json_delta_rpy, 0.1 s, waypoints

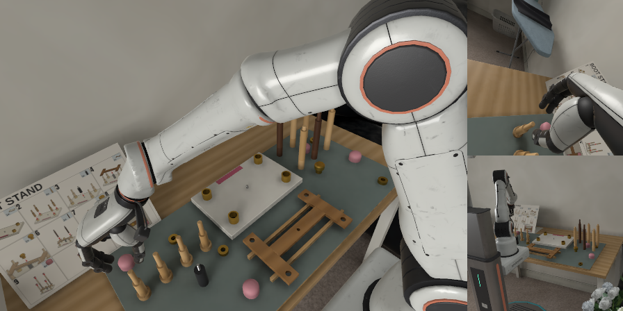R 552 365 193, 0 0 -100, 55 84 0, 48, tips 21 32 177, 33 101 178, 9 101 178, -14 57 94, -30 55 85. Base. Camera 84 351 781, 62 -45 -65, -65 -76 -9

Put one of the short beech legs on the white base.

{"arm": {"position": {"x": -0.5, "y": 0.8, "z": -19.7}, "rotation": {"roll": 0.0, "pitch": 0.1, "yaw": 0.0}, "grip": 0.28, "thumb": {"thumb_x": 0.0, "thumb_y": 6.2, "thumb_z": 0.0}, "index": {"index_x": 0.0, "index_y": -5.0, "index_z": 0.0}, "middle": {"middle_x": 0.0, "middle_y": -5.2, "middle_z": 0.0}, "ring": {"ring_x": 0.4, "ring_y": 0.0, "ring_z": 0.1}, "little": {"little_x": 0.4, "little_y": 0.3, "little_z": 0.0}}, "base": {"forward": 0.8, "left": -0.3, "turn_left": 0.0}}
